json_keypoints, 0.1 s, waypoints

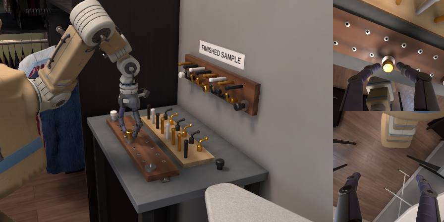R 324 -123 1105, 0 0 -100, 0 100 0, 126, tips 0 -74 146, 0 74 147. L 175 483 920, -1 0 -100, 99 -14 0, 36, tips 0 27 146, 0 -26 147. Base. Camera 919 -323 1423, -55 75 -36, 81 59 1
{"right": {"points": [324.1, -122.7, 1224.8, 323.9, -195.7, 1104.8, 323.8, -49.6, 1104.8], "thumb": [0.0, -74.4, 146.1], "index": [0.0, 73.6, 146.7]}, "left": {"points": [175.2, 482.7, 1040.0, 202.4, 478.7, 919.8, 146.7, 486.3, 920.1], "thumb": [0.0, 26.6, 146.1], "index": [0.0, -26.2, 146.5]}, "base": [0.0, 0.0, 0.000]}

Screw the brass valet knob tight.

{"right": {"points": [323.9, -123.1, 1225.0, 323.8, -196.0, 1104.9, 323.7, -49.9, 1105.1]}, "left": {"points": [174.5, 482.4, 1040.8, 194.9, 502.0, 920.8, 154.1, 462.5, 920.8], "thumb": [0.0, 27.0, 146.1], "index": [0.0, -26.5, 146.5]}, "base": [0.0, 0.1, -0.001]}
